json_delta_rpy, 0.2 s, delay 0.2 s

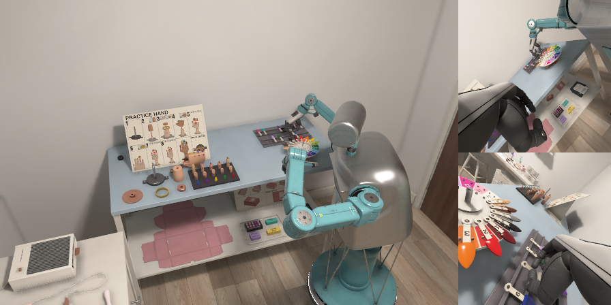R 329 -564 44, 0 0 -100, 96 27 0, 0, tips 17 35 106, 19 54 108, 7 43 70. L 401 -2 165, 1 0 -100, -20 98 -1, 8, tips 18 -31 106, 18 -63 108, 7 -44 74. Base. Camera 578 1288 1221, 5 -81 -58, -100 -5 -2

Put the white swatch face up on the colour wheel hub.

{"right": {"position": {"x": 14.1, "y": 40.7, "z": 31.8}, "rotation": {"roll": 0.3, "pitch": 0.1, "yaw": 5.9}}}
